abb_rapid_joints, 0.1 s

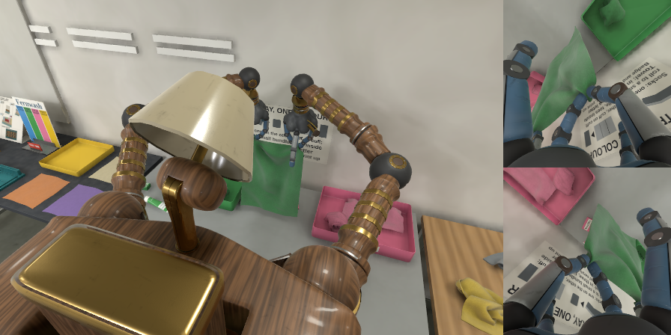R joints 23 103 -75 78 89 -100 -33, 807 -60 1251, 23 0 -97, 1 100 0, 1, tips 0 -7 180, 116 0 177, 1 14 180, -116 0 177. L joints 33 110 -83 82 99 -91 -39, 808 136 1253, 23 -1 -97, 1 100 -1, 3, tips 0 12 177, 115 0 177, 3 -10 177, -116 0 177. Torso joints 313. Base. Camera -249 -229 1908, 75 27 -60, 34 -94 -1
T_ROB_R: MoveAbsJ [23.0,103.3,-75.3,78.2,88.9,-99.7,-33.4], vmax, fine, tool0;
T_ROB_R: g_MoveTo 1.5;
T_ROB_R: Set_thumb [0.0,-7.2,179.9];
T_ROB_R: Set_index [115.9,-0.1,176.8];
T_ROB_R: Set_middle [0.6,13.9,179.9];
T_ROB_R: Set_ring [-115.6,0.2,176.9];
T_ROB_L: MoveAbsJ [32.7,110.1,-82.7,81.6,98.8,-91.0,-39.4], vmax, fine, tool0;
T_ROB_L: g_MoveTo 2.5;
T_ROB_L: Set_thumb [0.0,12.0,177.3];
T_ROB_L: Set_index [115.5,0.1,177.0];
T_ROB_L: Set_middle [3.1,-10.2,176.6];
T_ROB_L: Set_ring [-115.6,-0.2,177.0];
Set_torso [313.4];
Set_base [0.0,0.0,0.0];

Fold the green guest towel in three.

T_ROB_R: g_MoveTo 0.0;
T_ROB_R: Set_thumb [0.0,11.4,168.4];
T_ROB_R: Set_index [115.7,-0.2,176.9];
T_ROB_R: Set_middle [0.3,-12.1,163.2];
T_ROB_L: g_MoveTo 0.0;
T_ROB_L: Set_thumb [0.0,-1.0,169.3];
T_ROB_L: Set_index [115.8,0.1,177.2];
T_ROB_L: Set_middle [0.1,8.9,164.4];
T_ROB_L: Set_ring [-116.1,-0.2,177.2];
Set_base [0.1,-0.1,0.0];
